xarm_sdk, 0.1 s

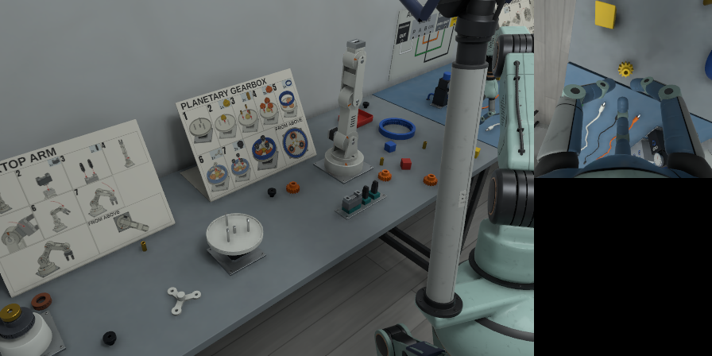R 532 -342 873, 0 0 -100, 94 33 0, 26, tips 0 -21 147, 18 10 146, -19 10 147. Base. Camera -595 687 1586, 79 -20 -58, -26 -97 -1
arm.set_servo_cartesian([532.4, -342.0, 873.0, 180.0, 0.3, 109.2])
arm.set_gripper_position(156)
arm.move_thumb(0.0, -21.2, 146.7)
arm.move_index(18.0, 10.3, 146.3)
arm.move_middle(-18.6, 10.2, 146.7)
base.move(0.0, 0.0, 0.0)

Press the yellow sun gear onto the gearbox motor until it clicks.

arm.set_servo_cartesian([533.3, -342.3, 854.0, 180.0, 0.3, 109.2])
arm.move_thumb(0.0, -21.3, 146.7)
arm.move_index(18.9, 11.2, 146.9)
arm.move_middle(-18.9, 10.3, 146.9)
